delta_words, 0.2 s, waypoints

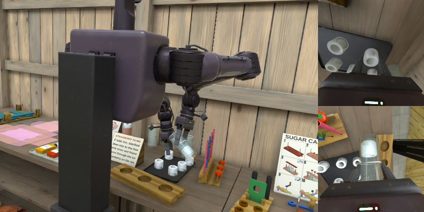R 126 382 1081, -19 95 -23, -52 -30 -80, 59. L 98 509 1291, 21 98 -8, 34 1 94, 42. Base. Camera 570, 1 19 98, 100 -7 0

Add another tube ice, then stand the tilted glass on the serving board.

R up 1 tipaway 0 close 12 L left 4 up 31 near 6 tipnear 3 tipright 4 close 9 B500500500
